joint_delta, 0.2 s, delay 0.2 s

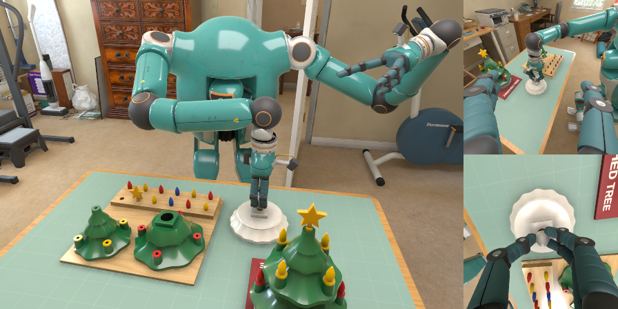R joints 97 23 -60 80 71 -98 92, 509 48 82, -1 2 -100, 94 -33 -1, 12, tips 0 -15 146, 12 14 146, -12 16 146. L joints 43 62 34 107 -56 95 -127, 428 290 365, 19 -89 -41, -98 -19 -4, 126, tips 0 75 145, 12 -74 147, -12 -74 147. Torso joints 387. Base. Camera 1129 -83 553, -87 8 -48, 8 100 1

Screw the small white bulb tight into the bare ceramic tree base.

R479482540494461470937488t500511496i500497499m500492498 L501501501501501499502500 T499 B500500500
